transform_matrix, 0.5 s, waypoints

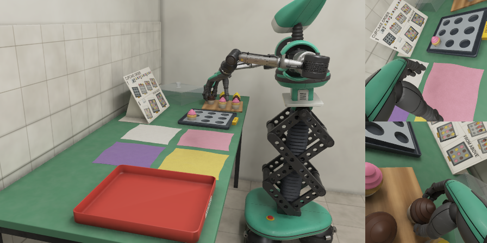R 529 -332 50, 0 -1 -100, 73 69 0, 53, tips 15 11 125, 23 83 126, 6 76 126, -10 40 66, -21 39 60. L 396 370 233, -1 1 -100, -70 72 1, 96, tips 15 12 123, 21 -106 124, 4 -106 125, -13 -107 122, -28 -104 102. Base. Camera 241 1885 585, 20 -93 -30, -98 -22 2
right matrix: -0.687 0.727 0.004 0.529 0.727 0.687 -0.007 -0.332 -0.008 -0.002 -1.000 0.050; gripper: 0.053; thumb: 0.015 0.011 0.125; index: 0.023 0.083 0.126; middle: 0.006 0.076 0.126; ring: -0.010 0.040 0.066; little: -0.021 0.039 0.060
left matrix: -0.717 -0.697 -0.005 0.396 -0.697 0.717 0.006 0.370 -0.001 0.008 -1.000 0.233; gripper: 0.096; thumb: 0.015 0.012 0.123; index: 0.021 -0.106 0.124; middle: 0.004 -0.106 0.125; ring: -0.013 -0.107 0.122; little: -0.028 -0.104 0.102
base: 0.000 0.000 0.000

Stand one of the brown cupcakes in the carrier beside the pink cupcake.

right gripper: 0.036; thumb: 0.015 0.015 0.125; index: 0.024 0.077 0.125; middle: 0.006 0.074 0.125; ring: -0.010 0.040 0.065; little: -0.021 0.039 0.059
